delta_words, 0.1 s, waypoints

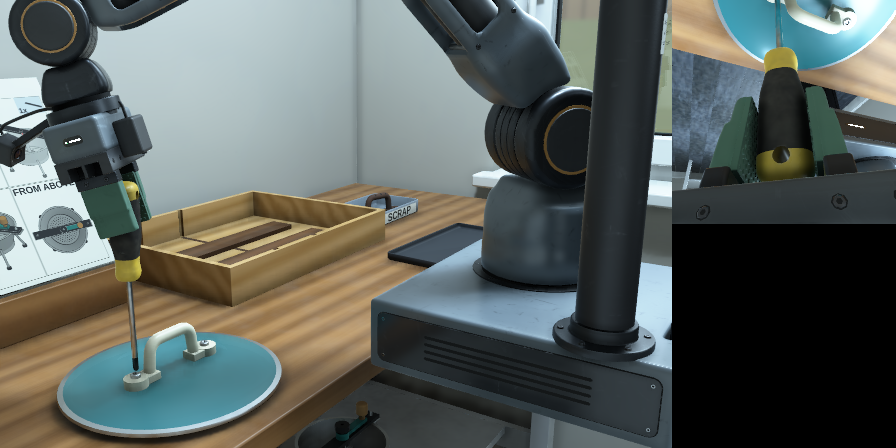R -215 165 673, 25 97 -1, 4 0 100, 32. Base. Camera 368, 0 25 97, 100 1 0

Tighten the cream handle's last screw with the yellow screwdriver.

R right 1 ccw 26 close 10 B500500500
